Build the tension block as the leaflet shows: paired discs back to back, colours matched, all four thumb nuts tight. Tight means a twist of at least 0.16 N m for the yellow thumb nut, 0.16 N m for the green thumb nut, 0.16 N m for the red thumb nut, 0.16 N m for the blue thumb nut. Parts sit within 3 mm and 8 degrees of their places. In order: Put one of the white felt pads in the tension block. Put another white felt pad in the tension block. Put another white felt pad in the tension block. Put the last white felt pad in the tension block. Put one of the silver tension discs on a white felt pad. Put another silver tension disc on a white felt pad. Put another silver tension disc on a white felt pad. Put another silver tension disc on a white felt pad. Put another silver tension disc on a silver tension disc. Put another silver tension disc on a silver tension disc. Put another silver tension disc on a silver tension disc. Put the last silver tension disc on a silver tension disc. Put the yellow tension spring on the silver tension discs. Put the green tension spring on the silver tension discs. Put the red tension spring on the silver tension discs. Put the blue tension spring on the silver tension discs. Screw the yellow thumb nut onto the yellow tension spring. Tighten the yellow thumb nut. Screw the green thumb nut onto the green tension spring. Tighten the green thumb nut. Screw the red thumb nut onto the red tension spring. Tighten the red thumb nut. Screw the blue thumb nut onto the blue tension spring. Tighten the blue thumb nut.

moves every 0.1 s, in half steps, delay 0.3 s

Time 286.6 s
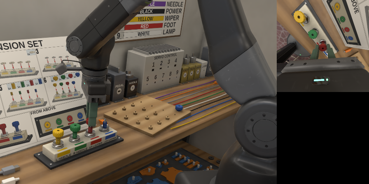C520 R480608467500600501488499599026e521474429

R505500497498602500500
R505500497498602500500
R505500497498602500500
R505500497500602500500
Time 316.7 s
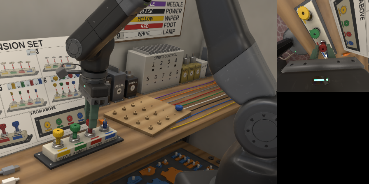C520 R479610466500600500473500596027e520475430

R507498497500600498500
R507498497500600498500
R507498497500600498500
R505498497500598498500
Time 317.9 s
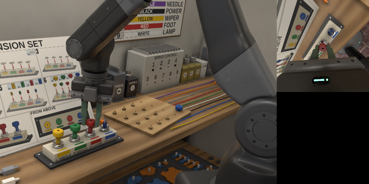C520 R480610466500600500599500485026e519475430

hold
hold
hold
hold
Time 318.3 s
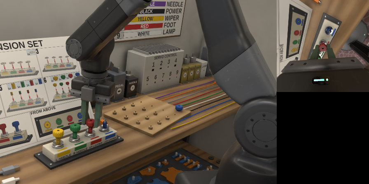C520 R480610466500600500596500473026e520475430

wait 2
R504498501500504500500
R504498501500508500500
R504498501500516500500
R504498501500524500500
R504498501500524500500
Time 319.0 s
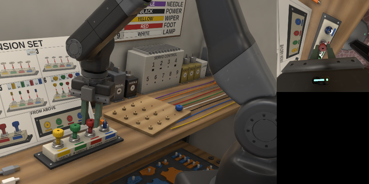C520 R480610466500600500596500471026e519475430

R504498501500518500500
hold
hold
hold
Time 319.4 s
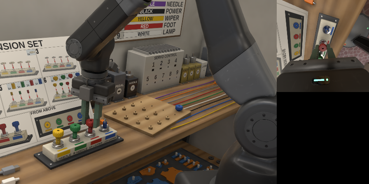C520 R480610466500600500591500458026e520475430

R504498501500504500511
hold
hold
hold
hold
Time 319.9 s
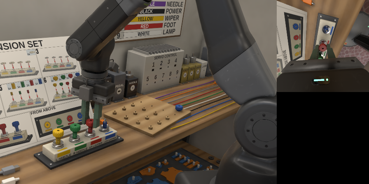C520 R480610466500600500590500457037e520475430

hold
R502486498
R504474501
R511468508
R521470520
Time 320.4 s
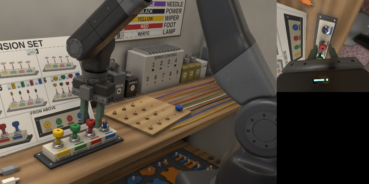C520 R480609466500600500590500456037e520475430

R540478541500496500500
R558488558500492500500
R568496568500488500500
R572498572500486498500
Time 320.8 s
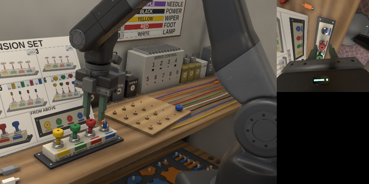C520 R485603471500600500590500457037e526472430

R573498574502484498500
R573498574502482500500
R573498574500484500500
R573500574500484500500
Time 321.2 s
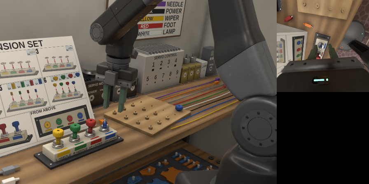C520 R498602485500600500594500465037e533471439

R573500574500484498500
R573498572502484498500
R573498574502482500500
R573498572500484500500
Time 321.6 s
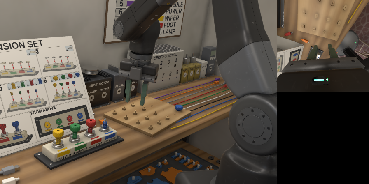C520 R514602502499600499597500478037e539473448

R573500574500484498500
R571500574502484498500
R572500572502484500500
R572502572502484500500
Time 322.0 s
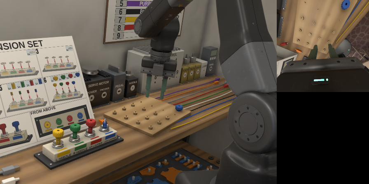C520 R530602518500600499600500490037e546476458

R565518565500484500500
R554534555500484498500
R538546539502484498500
R523552520502484500500
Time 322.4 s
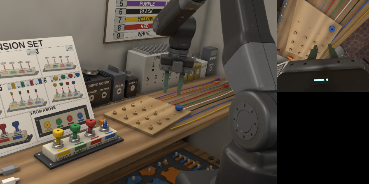C520 R546603534499600500600501503037e553481469

R509544508500486500500
R504530501500490500500
R500514498
hold
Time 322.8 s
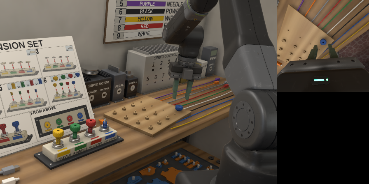C520 R553614542500600499599500515037e554489478

hold
hold
hold
hold
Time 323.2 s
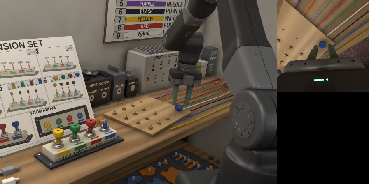C520 R553617542500600500598500518037e554490479

hold
R498498498
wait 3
R500500498
R498502498
R498506498
R498510498
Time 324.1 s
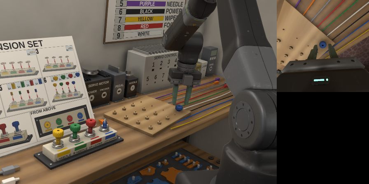C520 R553617542500600500598500518037e554490479

R500510498
R500510500
R500510500
R500510498
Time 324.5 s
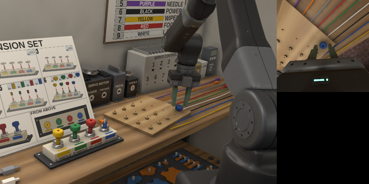C520 R553619542500600500598500518037e553491480

R500508498
hold
hold
R500498498500500500476
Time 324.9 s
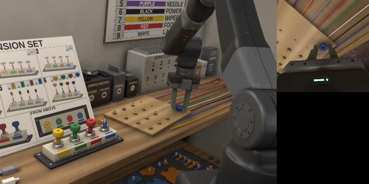C520 R553621542500600500598500518037e553492481

hold
hold
hold
hold
hold
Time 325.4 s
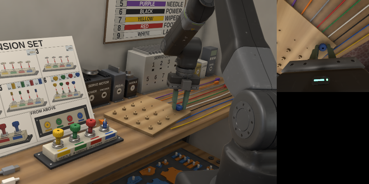C520 R553621542500600500598500518027e553492481

R500486498
R500470498
R499448496
R493434491
R479430476500496500500
